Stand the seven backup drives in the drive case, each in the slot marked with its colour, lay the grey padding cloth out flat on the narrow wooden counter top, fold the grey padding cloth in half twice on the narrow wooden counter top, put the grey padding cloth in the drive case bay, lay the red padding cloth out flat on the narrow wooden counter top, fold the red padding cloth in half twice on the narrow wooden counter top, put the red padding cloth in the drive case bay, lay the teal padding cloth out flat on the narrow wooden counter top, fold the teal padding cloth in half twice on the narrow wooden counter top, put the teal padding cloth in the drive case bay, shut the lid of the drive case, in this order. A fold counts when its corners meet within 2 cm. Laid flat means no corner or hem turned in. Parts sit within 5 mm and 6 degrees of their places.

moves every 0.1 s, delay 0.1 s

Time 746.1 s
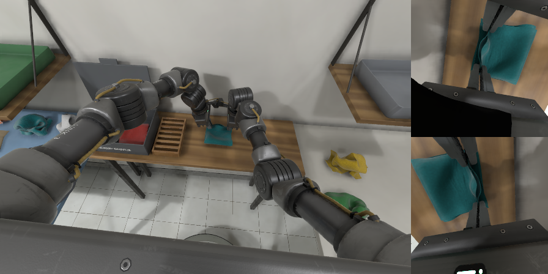C554 R529664382493599513510487599003e550613298 L507663384531595509490512401005e449580333 E506554

R500499500
R500499500500500500505 L500500500500500500505
hold
R500500500500500500503 L500499500500500500503
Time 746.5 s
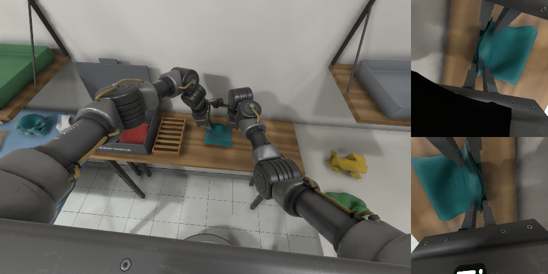C554 R529664381493599513510488599016e549613298 L507663384531595509490512401016e449580333 E506554

R500499500
R500498501 L500498501
R500496501 L500497501
R501495502 L500495501
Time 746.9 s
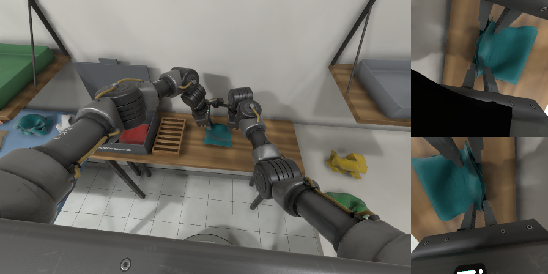C554 R529664382493599513510488599019e549613299 L507663384531595509490512401019e449579333 E506554

R501493502 L500493502
R501491503501500500503 L499492503500500500503
R501490502 L498491503
R503489500501500500505 L497489502500500500505
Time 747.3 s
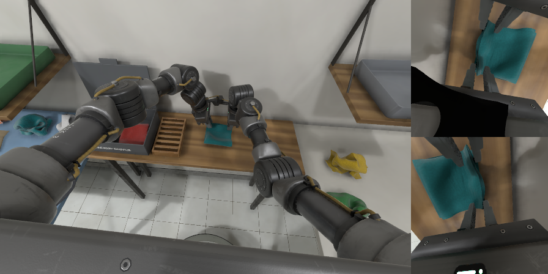C554 R529661383493599513510487599021e550612299 L507660385531595509490512401019e449577334 E506554

R504488498 L496487500501500500500
R506486497501500500500 L495487499
R507486496 L495487498502500500500
R507487496502500500500 L495487498
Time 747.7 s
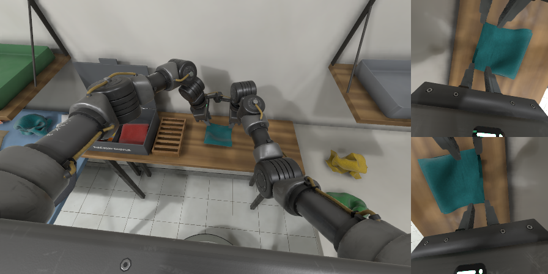C554 R531656382493599515510486599024e550613298 L505655385531595510490513401024e443576335 E506554

R506489497 L495489498501500500500
R504492497 L497492499501500500500
R502495498 L498496500
hold
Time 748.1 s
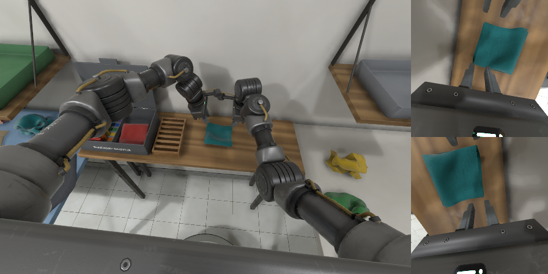C554 R533652381492598516510484598024e551615297 L504651385531594512490516402024e439575335 E506554

R500500500
hold
hold
R502499497501500499500 L501502499499500501497
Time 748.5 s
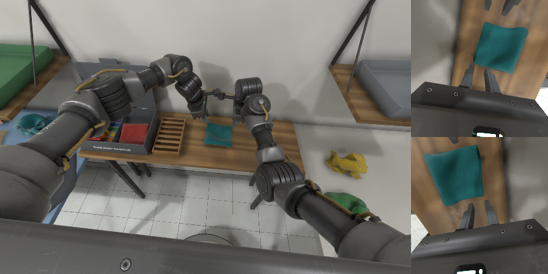C554 R533651381493598516510485598024e551615297 L503651385531594512490515402024e439575335 E506554

R504497493 L502504500498500502495
R508495488502500500500 L504508500496500505500
R511494484503500500500 L505511501494500507500
R511495485 L505511500495500507497
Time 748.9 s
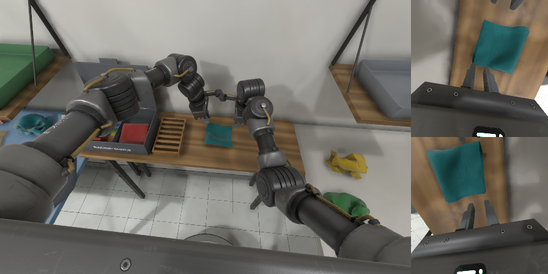C554 R536650377493598518510482598024e552617295 L504654385526596508489511401019e445574335 E506554

R509497488502500500500 L504508499496499506500
R506497490 L502512496496499505500e545495489
R505497490502500500500 L501509499497499504500e549497485
R508496486503500499500 L504504506499499503500e539501485
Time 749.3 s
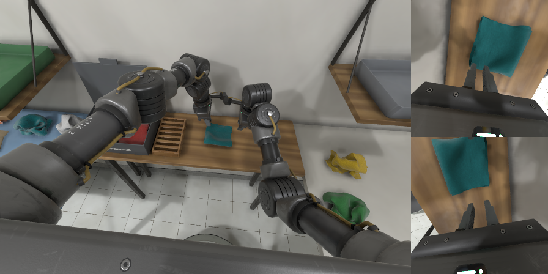C554 R539648372493597521510479597024e553622289 L506658384519598501490503401016e465571332 E506554

R511496481504500499500 L505502507499500503500
R512496477504500499500 L501508501497500504500
R511497476505500500500 L498512498498500503500
R510498476506500500500 L499511499e500506498
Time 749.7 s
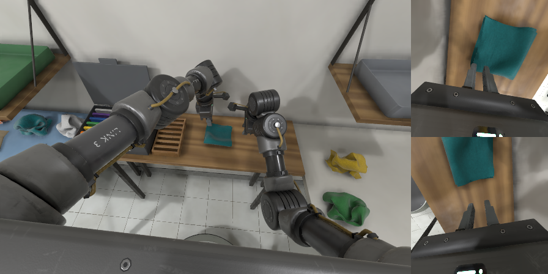C554 R543646365494596527509474596024e555628282 L507660386515599498490500400016e476572328 E506555

R510499476506500499500 L500510500e497504500
R511499476505500499500 L500509500e497504500
R511499476505500499500e510513473 L500509500e498504499
R509499476506500499500e510512472 L499506500e497502500
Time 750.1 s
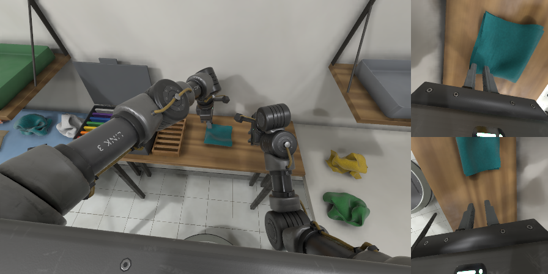C554 R547646355495594535509466593024e558634271 L507664386514599499490500400016e476574327 E506554

R508500477506500499500e509511471 L499504500e496499502
R506500477506500500500e507510471 L499502500e496497503
R506500478506500500500 L498501499
R505500479506500499500 L498500499
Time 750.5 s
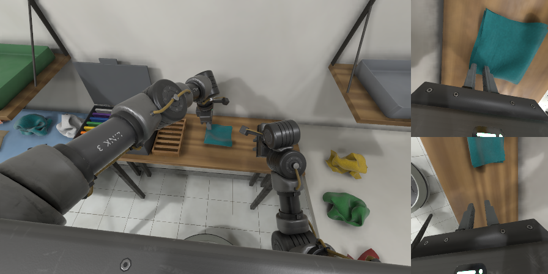C554 R551646345496590543509457590024e561639259 L506666385514599499490500400016e474574328 E506554

R505500479505500499500 L498500498
R505500480505500500500
R504501482504500500500
R502501485504500499500
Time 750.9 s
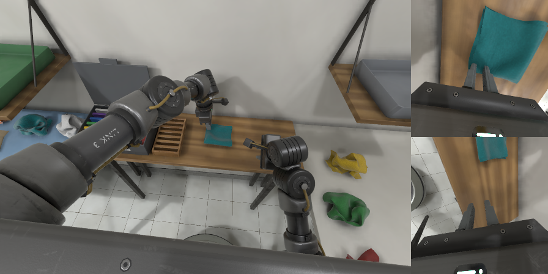C554 R553646337496586550509450586024e565642247 L506666385514599499490500400016e473573329 E506554

R501500488503500499500 L499500500500500500503
R501500489503500500500 L500499500
R501500490 L500498500500500500505
R500500492502500500500 L499495499501500500500
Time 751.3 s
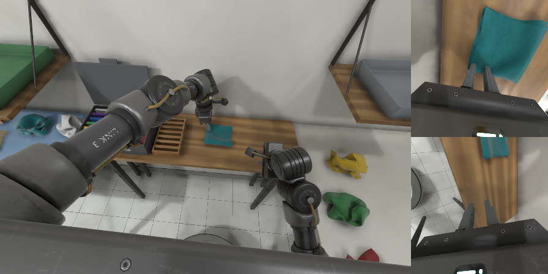C554 R553646332497584554508447584024e569643240 L506666385514599499490500400021e472572329 E506554

R500500495 L500491499502500500500
R500500496501500500500 L501488499503500500500
R500500498501500500500 L501487498503500500503
R500500498 L501486499504500499500
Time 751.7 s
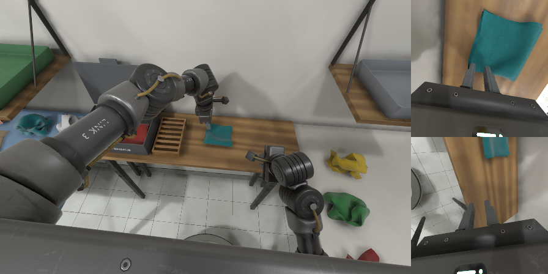C554 R553646330497583555508445583024e571643237 L506662384514599502490503401024e468568332 E506554

L501487499504500499500
R500500498501500500500 L501489499
L501492499502500500500
hold
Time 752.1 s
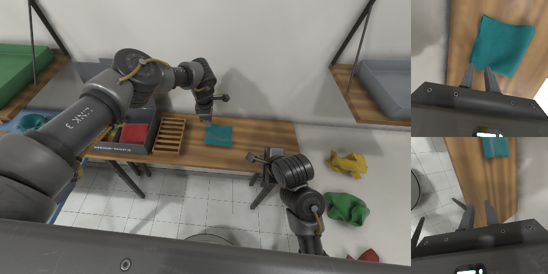C554 R553646329497583556508444582024e572643236 L506657384515599506490508401024e461561335 E506554

L500499499
hold
hold
hold
